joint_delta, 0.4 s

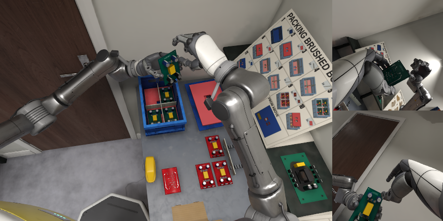R joints 27 59 -1 125 92 -37 -8, 621 -224 1328, 45 65 -61, 38 48 79, 20, tips 14 25 134, 16 76 135, 7 47 80, -11 44 72. L joints 48 9 -29 77 127 -41 24, 635 -193 1230, -53 -77 37, -83 56 -2, 66, tips 12 -10 134, 25 -92 135, 7 -93 135, -11 -93 131. Torso joints 855. Base. Camera 187 -297 1766, 47 12 -88, 25 -97 0

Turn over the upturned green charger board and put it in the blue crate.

R499500501500501500500499t499500500i500500500m500500500r500500500 L473488534540549583587485t500492500i500505500m500503499r500501500 B500500500
